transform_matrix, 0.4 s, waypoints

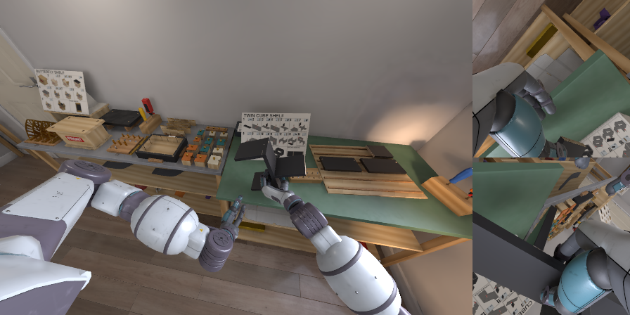R 603 -83 206, 100 -5 0, 5 93 -36, 9, tips 22 43 153, 32 71 154, 6 73 155. L 474 58 123, 97 -25 1, 0 3 100, 50, tips 21 -23 154, 30 -93 154, 6 -94 154. Base. Camera 131 13 755, 70 12 -71, 17 -99 0
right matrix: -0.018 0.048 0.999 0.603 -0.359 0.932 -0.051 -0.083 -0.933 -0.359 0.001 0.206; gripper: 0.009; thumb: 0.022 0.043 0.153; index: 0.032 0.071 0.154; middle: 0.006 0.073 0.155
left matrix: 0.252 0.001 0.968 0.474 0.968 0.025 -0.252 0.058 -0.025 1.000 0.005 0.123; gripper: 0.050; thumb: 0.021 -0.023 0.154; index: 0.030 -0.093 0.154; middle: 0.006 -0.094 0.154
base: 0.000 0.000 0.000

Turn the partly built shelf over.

right matrix: -0.040 0.034 0.999 0.603 -0.627 0.777 -0.052 -0.079 -0.778 -0.629 -0.010 0.205; gripper: 0.000; thumb: 0.026 0.076 0.139; index: 0.029 0.050 0.145; middle: 0.006 0.060 0.150
left matrix: 0.252 0.001 0.968 0.473 0.967 0.025 -0.252 0.058 -0.025 1.000 0.005 0.123; thumb: 0.022 -0.023 0.153; index: 0.030 -0.092 0.154
